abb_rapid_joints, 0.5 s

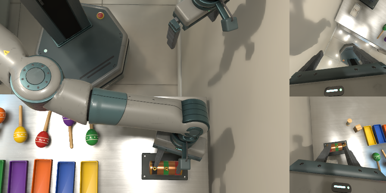R joints 88 -10 -101 39 -113 88 103, 815 0 139, 31 -39 -87, -79 -62 0, 57. L joints -39 147 33 114 124 -58 48, 544 260 280, 0 0 -100, 0 -100 0, 128. Torso joints 780. Camera 717 -18 963, -14 10 -99, 57 82 0
T_ROB_R: MoveAbsJ [87.7,-10.2,-100.9,38.9,-112.7,87.8,103.5], vmax, fine, tool0;
T_ROB_R: g_MoveTo 56.7;
T_ROB_L: MoveAbsJ [-38.8,146.6,32.8,113.5,124.2,-57.9,48.5], vmax, fine, tool0;
T_ROB_L: g_MoveTo 128.0;
Set_torso [780.0];

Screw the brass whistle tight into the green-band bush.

T_ROB_R: MoveAbsJ [95.6,1.8,-97.6,66.8,-108.9,98.4,115.2], vmax, fine, tool0;
T_ROB_R: g_MoveTo 59.7;
T_ROB_L: MoveAbsJ [-38.8,146.5,32.8,113.5,124.1,-57.9,48.4], vmax, fine, tool0;
